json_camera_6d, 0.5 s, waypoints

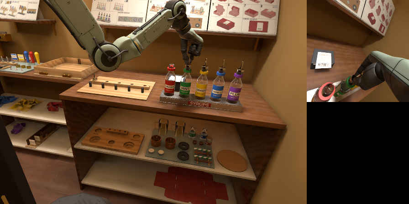R 180 -211 889, 0 88 48, 83 -26 49, 0, tips 20 46 148, 22 68 150, 8 54 75, -13 52 67. Base. Camera 439, 4 -89 -45
{"arm": {"position": [0.180, -0.211, 0.889], "rotation": [-0.553, -0.400, 0.731, 0.833, -0.263, 0.486], "gripper": 0.000, "thumb": [0.020, 0.046, 0.148], "index": [0.022, 0.068, 0.150], "middle": [0.008, 0.054, 0.075], "ring": [-0.013, 0.052, 0.067]}, "base": [0.000, 0.000, 0.000]}

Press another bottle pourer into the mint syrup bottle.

{"arm": {"position": [0.180, -0.212, 0.889], "rotation": [-0.553, -0.400, 0.731, 0.833, -0.259, 0.489], "gripper": 0.000, "thumb": [0.020, 0.043, 0.149], "index": [0.021, 0.071, 0.150], "middle": [0.008, 0.054, 0.075], "ring": [-0.013, 0.052, 0.067]}, "base": [0.000, 0.000, 0.000]}
